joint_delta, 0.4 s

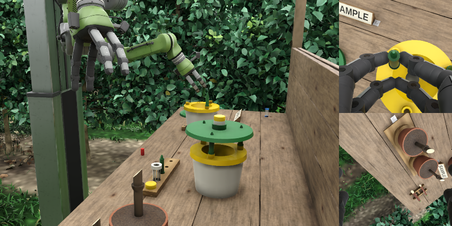R joints 60 0 77 51 129 136 106, 342 -655 353, 19 -32 -93, 76 -55 34, 126, tips 18 -74 147, 18 74 147, -18 74 147, -18 -74 147. L joints -14 -49 71 85 7 -87 143, 493 175 197, 59 17 -79, 25 -97 -2, 8, tips 19 10 146, 18 -14 146, -18 -5 145, -18 5 145. Torso joints 806. Base. Camera 610 -1312 453, -17 95 -25, 99 17 0

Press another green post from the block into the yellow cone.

R501499501501500501499500i500500500m500500500 L529567473438499545464492t500482490i499528486m500524486r500476486 B500500500
